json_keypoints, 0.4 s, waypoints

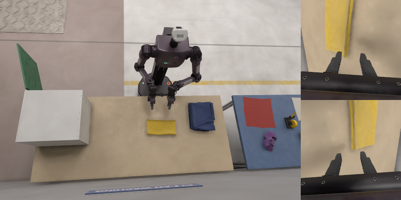R 496 -158 960, 59 4 -81, 81 0 59, 43. L 494 13 960, 59 -3 -81, -81 0 -59, 42. Base. Camera 1026 -372 2686, -33 11 -94, 3 99 10
{"right": {"points": [425.0, -162.3, 1056.8, 470.1, -158.0, 941.4, 520.9, -157.9, 978.4]}, "left": {"points": [423.7, 16.2, 1057.2, 469.1, 12.6, 941.9, 519.4, 12.7, 978.5]}, "base": [0.0, 0.0, 0.000]}

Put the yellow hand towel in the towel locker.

{"right": {"points": [475.8, -148.1, 1045.4, 508.0, -143.5, 925.3, 564.8, -143.4, 958.6]}, "left": {"points": [478.8, 31.9, 1045.6, 511.2, 27.5, 925.6, 567.5, 27.3, 958.5]}, "base": [0.0, 0.2, 0.000]}
